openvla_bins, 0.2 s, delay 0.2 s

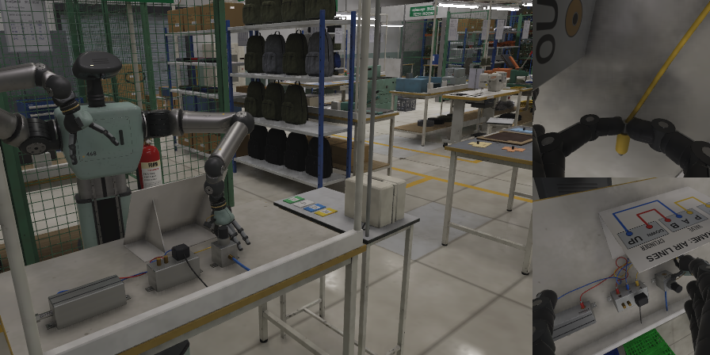R -596 -95 1503, 32 84 44, 81 -48 34, 126, tips 0 -75 145, 23 74 147, 0 74 147, -23 74 147. L -150 250 1687, 18 93 32, -79 -5 61, 1, tips 0 14 128, 23 -85 142, 0 -5 130, -23 -85 142. Base. Camera 754, -2 -96 -29

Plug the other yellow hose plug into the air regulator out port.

128 128 129 128 128 128 255 128 128 128 128 128 128 128 128 128 128 128 128 140 100 127 114 185 137 0 128 127 128 128 127 127 128 129 127 128 126 127 128 128 128
